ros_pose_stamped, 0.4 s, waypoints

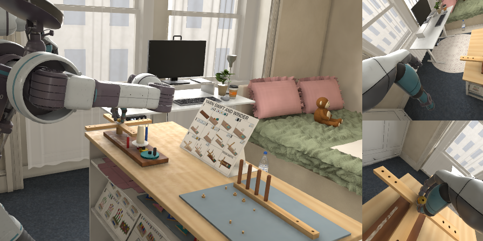R 704 279 114, 0 0 -100, 0 100 0, 27, tips 22 34 154, 34 81 155, 9 81 154. L 454 576 382, 0 0 -100, -82 -57 0, 119, tips 21 14 152, 30 -130 154, 6 -130 154. Base. Camera -526 -1398 755, 68 67 -29, 71 -70 7
right_pose: {position: {x: 0.7038, y: 0.2791, z: 0.1136}, orientation: {x: 0.000, y: 1.000, z: 0.000, w: 0.002}}
right_gripper: {position: 0.0269}
right_thumb: {thumb_x: 0.0219, thumb_y: 0.0336, thumb_z: 0.1535}
right_index: {index_x: 0.0338, index_y: 0.0808, index_z: 0.1545}
right_middle: {middle_x: 0.0092, middle_y: 0.0811, middle_z: 0.1542}
left_pose: {position: {x: 0.4535, y: 0.5755, z: 0.3821}, orientation: {x: 0.886, y: -0.464, z: 0.000, w: 0.001}}
left_gripper: {position: 0.1190}
left_thumb: {thumb_x: 0.0215, thumb_y: 0.0137, thumb_z: 0.1519}
left_index: {index_x: 0.0299, index_y: -0.1297, index_z: 0.1536}
left_middle: {middle_x: 0.0058, middle_y: -0.1302, middle_z: 0.1545}
base: {forward: 0.0000, left: 0.0000, turn_left: 0.000}

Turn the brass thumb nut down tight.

right_pose: {position: {x: 0.7046, y: 0.2801, z: 0.1125}, orientation: {x: 0.079, y: 0.997, z: -0.001, w: 0.001}}
right_gripper: {position: 0.0081}
right_thumb: {thumb_x: 0.0228, thumb_y: 0.0529, thumb_z: 0.1480}
right_index: {index_x: 0.0325, index_y: 0.0720, index_z: 0.1521}
right_middle: {middle_x: 0.0091, middle_y: 0.0727, middle_z: 0.1515}
left_pose: {position: {x: 0.4536, y: 0.5759, z: 0.3818}, orientation: {x: 0.886, y: -0.465, z: 0.000, w: 0.001}}
base: {forward: -0.0001, left: 0.0001, turn_left: 0.000}
